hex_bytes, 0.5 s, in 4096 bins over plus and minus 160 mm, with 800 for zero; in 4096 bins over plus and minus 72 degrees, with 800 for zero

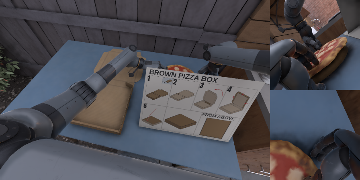R 382 566 461, -55 82 -15, 79 57 21, 43, tips 17 15 124, 26 74 124, 6 75 124, -13 40 67. L 158 565 488, 58 81 -7, -80 59 11, 40, tips 17 -22 123, 26 -78 125, 6 -78 125, -13 -40 67. Base. Head 12 56. Camera 1395, 0 83 56, 100 0 0

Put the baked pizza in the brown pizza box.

8666B57E28008008007D680280180E80081C8038007F68018008008007FD6A27E78008008006F37F28427FF800800800800800800800800800800800800800800
